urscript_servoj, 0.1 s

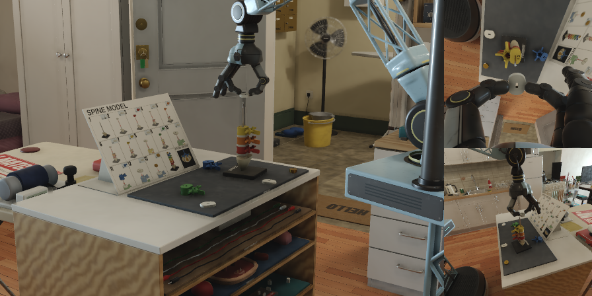R joints -10 30 -11 84 6 66 -28, 791 35 290, 2 1 -100, 90 44 2, 27, tips 0 -27 158, 30 94 177, 0 22 160, -30 94 176. Torso joints 477. Base. Camera -864 1511 638, 75 -62 -24, -64 -77 0
servoj([-0.1710, 0.5228, -0.1849, 1.4602, 0.1101, 1.1449, -0.4927])
rq_move(210)
set_thumb([0.000, -0.027, 0.158])
set_index([0.030, 0.094, 0.177])
set_middle([0.000, 0.022, 0.160])
set_ring([-0.030, 0.094, 0.176])
set_torso([0.477])
set_base([0.000, 0.000, 0.0000])

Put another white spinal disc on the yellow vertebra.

servoj([-0.1832, 0.4903, -0.1824, 1.5164, 0.1229, 1.0840, -0.4672])
rq_move(236)
set_thumb([0.000, -0.021, 0.155])
set_middle([0.000, 0.011, 0.155])
set_ring([-0.030, 0.094, 0.177])
